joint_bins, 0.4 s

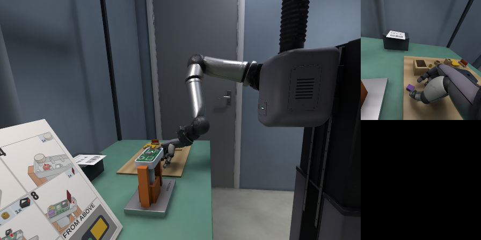R joints 110 14 37 122 27 66 6, 467 5 37, 34 46 -82, 81 -59 0, 14, tips 13 21 104, 13 58 105, 5 36 62, -8 34 56. Torso joints 809. Base. Camera 293 585 329, 16 -96 -21, -99 -15 -4

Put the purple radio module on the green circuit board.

120 123 128 117 125 125 128 42 128 128 128 128 128 128 128 128 128 128 128 128 128 128 128 128
